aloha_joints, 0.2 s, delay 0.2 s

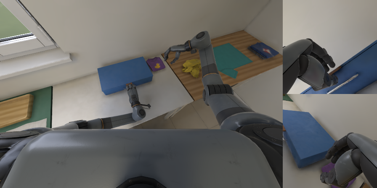R joints 41 26 5 47 -114 85 117, 650 -205 209, -14 25 -96, 55 82 13, 33, tips 17 22 123, 26 71 125, 6 72 125, -15 72 121. L joints 15 21 -76 73 -72 -91 122, 488 74 84, 79 30 -53, -50 -18 -85, 18, tips 16 -29 124, 25 -64 125, 6 -64 125, -14 -64 121. Torso joints 761. Base. Head 0 63. Camera 113 0 715, 45 0 -89, 0 -100 0
[0.262, 0.363, -1.328, 1.269, -1.261, -1.591, 2.131, 0.19, 0.016, -0.029, 0.124, 0.025, -0.064, 0.125, 0.006, -0.064, 0.125, -0.014, -0.064, 0.121, 0.711, 0.449, 0.088, 0.818, -1.982, 1.482, 2.040, 0.34, 0.017, 0.022, 0.123, 0.026, 0.071, 0.125, 0.006, 0.072, 0.125, -0.015, 0.072, 0.121, 0.761, 0.000, 0.000, 0.000, -0.002, 1.099]

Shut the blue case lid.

[0.253, 0.361, -1.333, 1.275, -1.269, -1.602, 2.127, 0.19, 0.016, -0.029, 0.124, 0.026, -0.065, 0.125, 0.006, -0.064, 0.125, -0.014, -0.064, 0.121, 0.710, 0.449, 0.088, 0.818, -1.982, 1.482, 2.040, 0.34, 0.017, 0.021, 0.124, 0.026, 0.072, 0.125, 0.006, 0.072, 0.124, -0.015, 0.072, 0.121, 0.761, 0.000, 0.000, 0.000, -0.002, 1.099]
